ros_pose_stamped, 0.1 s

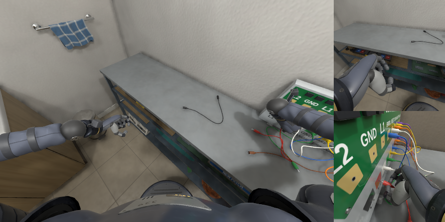R 429 -653 70, 36 -41 -84, -75 -67 0, 1, tips 20 35 107, 18 57 109, 7 45 62, -10 43 56, -22 42 51. L 412 182 90, -10 -56 -82, -98 18 0, 13, tips 17 -27 107, 17 -67 107, 7 -44 74, -10 -40 66, -22 -39 60. Base. Head -2 52. Camera 126 -3 597, 62 -2 -79, -3 -100 0
right_pose: {position: {x: 0.4294, y: -0.6535, z: 0.0697}, orientation: {x: 0.876, y: -0.391, z: 0.258, w: 0.117}}
right_gripper: {position: 0.0014}
right_thumb: {thumb_x: 0.0201, thumb_y: 0.0347, thumb_z: 0.1070}
right_index: {index_x: 0.0185, index_y: 0.0572, index_z: 0.1089}
right_middle: {middle_x: 0.0068, middle_y: 0.0450, middle_z: 0.0622}
right_ring: {ring_x: -0.0100, ring_y: 0.0428, ring_z: 0.0557}
right_little: {little_x: -0.0217, little_y: 0.0417, little_z: 0.0506}
left_pose: {position: {x: 0.4125, y: 0.1818, z: 0.0898}, orientation: {x: 0.612, y: -0.732, z: 0.193, w: 0.231}}
left_gripper: {position: 0.0130}
left_thumb: {thumb_x: 0.0168, thumb_y: -0.0273, thumb_z: 0.1067}
left_index: {index_x: 0.0173, index_y: -0.0671, index_z: 0.1072}
left_middle: {middle_x: 0.0065, middle_y: -0.0436, middle_z: 0.0740}
left_ring: {ring_x: -0.0100, ring_y: -0.0402, ring_z: 0.0662}
left_little: {little_x: -0.0216, little_y: -0.0392, little_z: 0.0597}
base: {forward: 0.0000, left: 0.0000, turn_left: 0.000}
head: {pan: -0.033, tilt: 0.903}

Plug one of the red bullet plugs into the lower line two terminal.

right_pose: {position: {x: 0.4315, y: -0.6556, z: 0.0695}, orientation: {x: 0.875, y: -0.391, z: 0.259, w: 0.117}}
right_gripper: {position: 0.0000}
right_thumb: {thumb_x: 0.0217, thumb_y: 0.0497, thumb_z: 0.0988}
right_index: {index_x: 0.0215, index_y: 0.0424, index_z: 0.0992}
right_ring: {ring_x: -0.0102, ring_y: 0.0434, ring_z: 0.0551}
right_little: {little_x: -0.0213, little_y: 0.0417, little_z: 0.0509}
left_pose: {position: {x: 0.4121, y: 0.1820, z: 0.0899}, orientation: {x: 0.612, y: -0.732, z: 0.193, w: 0.231}}
left_gripper: {position: 0.0134}
left_thumb: {thumb_x: 0.0168, thumb_y: -0.0274, thumb_z: 0.1067}
left_index: {index_x: 0.0180, index_y: -0.0674, index_z: 0.1073}
left_middle: {middle_x: 0.0065, middle_y: -0.0436, middle_z: 0.0742}
left_ring: {ring_x: -0.0101, ring_y: -0.0404, ring_z: 0.0662}
left_little: {little_x: -0.0212, little_y: -0.0393, little_z: 0.0592}
